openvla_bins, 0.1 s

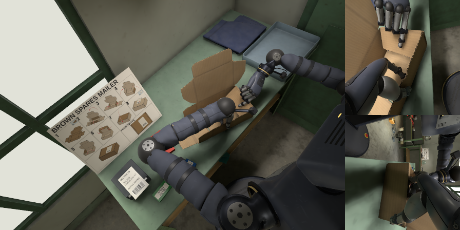R 332 -89 995, -56 35 75, -18 84 -52, 60, tips 15 -5 124, 14 98 125, 6 43 74, -10 40 66, -21 39 59. L 255 40 958, 11 72 69, -22 69 -69, 38, tips 19 -29 125, 25 -50 124, 1 -114 126, -8 -22 91, -21 -38 94. Camera 1712, -14 -50 -86

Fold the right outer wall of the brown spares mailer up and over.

130 128 129 126 138 133 140 128 130 128 128 128 128 128 128 128 128 128 128 128 128 128 128 128 128 128 128 128 60 128 128 128 128 128 128 128 128 128 128 128 128 128 128 128
